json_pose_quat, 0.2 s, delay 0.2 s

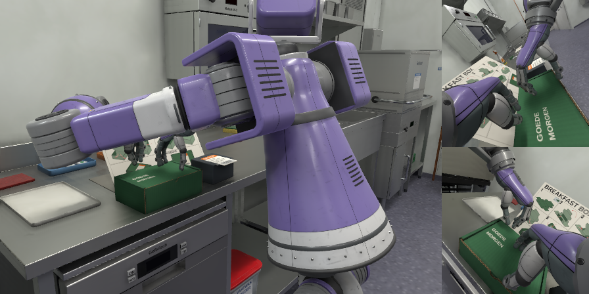R 427 -3 1015, -1 10 -100, 97 25 2, 63, tips 15 8 124, 21 85 125, 4 88 125, -13 85 122. L 505 67 1028, 6 -20 -98, -31 93 -21, 6, tips 15 -36 124, 21 -58 125, 4 -57 125, -13 -56 122. Base. Camera -368 671 1344, 64 -73 -26, -75 -66 1
{"right": {"position": [0.427, -0.003, 1.015], "rotation": [0.033, -0.609, -0.791, -0.036], "gripper": 0.063, "thumb": [0.015, 0.008, 0.124], "index": [0.021, 0.085, 0.125], "middle": [0.004, 0.088, 0.125], "ring": [-0.013, 0.085, 0.122]}, "left": {"position": [0.505, 0.067, 1.028], "rotation": [0.014, -0.161, 0.981, -0.103], "gripper": 0.006, "thumb": [0.015, -0.036, 0.124], "index": [0.021, -0.058, 0.125], "middle": [0.004, -0.057, 0.125], "ring": [-0.013, -0.056, 0.122]}, "base": [0.000, 0.000, 0.000]}

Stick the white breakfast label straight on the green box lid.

{"right": {"position": [0.440, -0.055, 1.013], "rotation": [0.041, -0.548, -0.815, -0.183], "gripper": 0.052, "thumb": [0.015, 0.014, 0.124], "index": [0.021, 0.080, 0.125], "middle": [0.004, 0.081, 0.125], "ring": [-0.013, 0.080, 0.122]}, "left": {"position": [0.482, 0.078, 1.037], "rotation": [0.015, -0.174, 0.981, -0.087], "gripper": 0.000, "thumb": [0.015, -0.041, 0.124], "index": [0.021, -0.051, 0.125], "middle": [0.004, -0.051, 0.125], "ring": [-0.013, -0.051, 0.122]}}
